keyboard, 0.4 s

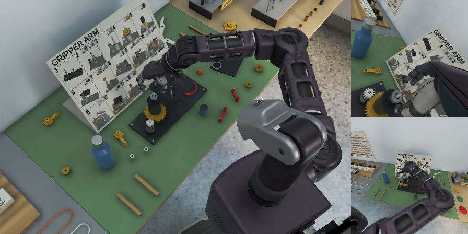R -71 837 624, -4 100 -3, -98 -4 18, 47, tips 13 9 104, 20 69 105, 5 69 105, -9 34 56, -18 33 50. Base. Camera 1022, 0 85 53, 100 0 0

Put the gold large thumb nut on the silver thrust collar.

> d71 r16 w41 e2 x1
